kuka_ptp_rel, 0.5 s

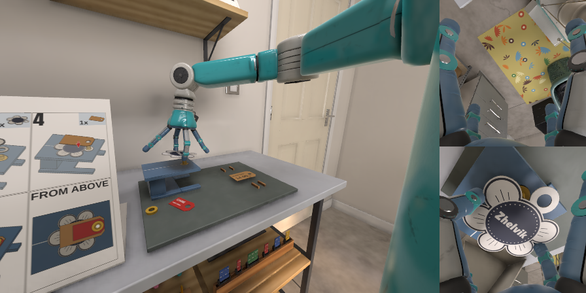R joints 82 62 -78 82 101 -78 -129, 544 -303 938, 3 13 -99, -96 27 0, 77, tips 0 -45 124, 91 0 113, 0 45 123, -94 0 110. L joints 91 80 -51 122 -60 105 -21, 335 278 1126, 0 -1 -100, 0 -100 1, 126, tips 0 73 123, 73 0 123, 0 -73 123, -73 0 123. Torso joints 413. Base. Head -46 13. Camera 142 -67 1061, 68 -70 -22, -71 -70 0

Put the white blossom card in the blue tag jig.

R: PTP_REL {A1 0.34, A2 -2.67, A3 0.60, A4 0.14, A5 -0.64, A6 0.83, A7 2.84}
R: GRIP(61.6)
R: SET_thumb({thumb_x 0.0, thumb_y 0.3, thumb_z 0.1})
R: SET_index({index_x -0.5, index_y 0.0, index_z 1.8})
R: SET_middle({middle_x 0.0, middle_y -0.2, middle_z 0.2})
L: PTP_REL {A1 -0.03, A2 0.03, A3 0.00, A4 -0.02, A5 -0.01, A6 -0.01, A7 -0.06}
